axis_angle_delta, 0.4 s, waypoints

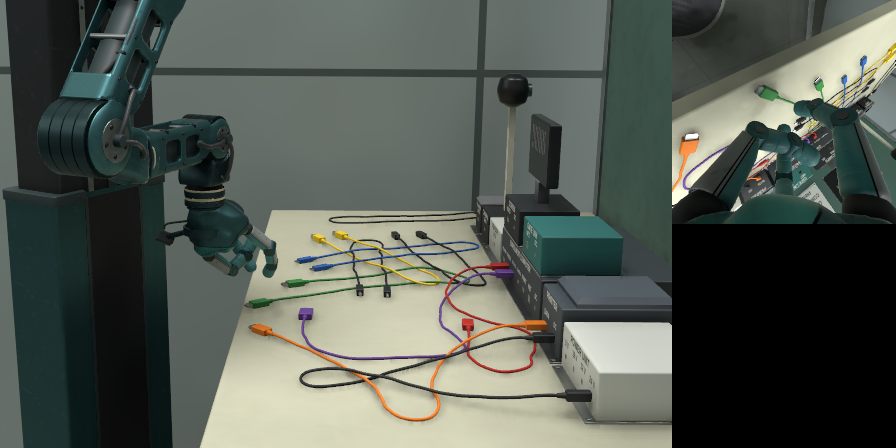R 94 133 58, 13 63 -77, 15 75 64, 32, tips 0 29 106, 19 11 152, -19 11 153. Base. Camera 953 -1044 480, -50 83 -23, 86 52 1

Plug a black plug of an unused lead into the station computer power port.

position: 0.0 0.0 0.0; gripper: 3.2; thumb: 0.0 0.0 0.0; index: 0.0 0.0 0.0; middle: 0.0 0.0 0.0
base: -2.9 -0.1 2.1
